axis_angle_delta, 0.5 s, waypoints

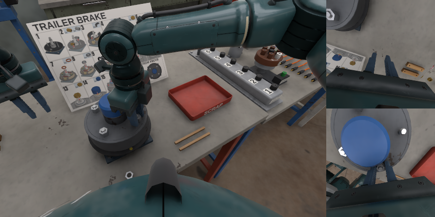R 377 71 113, -1 -2 -100, 94 -34 0, 25. L 390 338 127, 0 -1 -100, -63 78 0, 25. Base. Camera 108 0 452, 66 0 -75, 0 -100 0

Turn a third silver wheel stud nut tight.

right position: 0.1 0.0 0.0; rotation: 0.00 0.01 1.00 66.1
left position: 0.0 0.0 0.0
base: 0.0 0.0 0.0
